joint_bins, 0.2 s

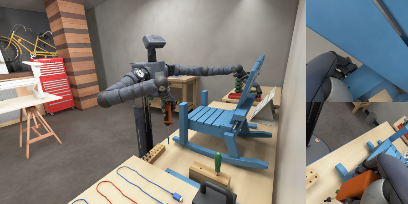R joints 36 75 -27 116 118 -92 -70, 362 -302 331, 1 -1 -100, -30 95 -1, 36, tips 15 21 124, 21 72 126, 4 72 125, -13 72 122, -27 68 109. L joints 81 35 -74 67 61 -62 28, 737 238 328, 4 0 -100, -100 9 -4, 43, tips 14 -17 124, 21 -76 126, 3 -76 126, -13 -75 122, -28 -86 110. Torso joints 720. Base. Camera 825 -990 664, -60 74 -30, 79 61 -7

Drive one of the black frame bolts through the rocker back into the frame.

158 95 119 115 112 117 164 57 128 128 128 128 128 128 128 128 128 128 128 128 128 128 128 128 128 128 128 128 128 128 76 128 128 128 128 128 128 128 128 128 128 128 128 128 128 128 128 128 128 128
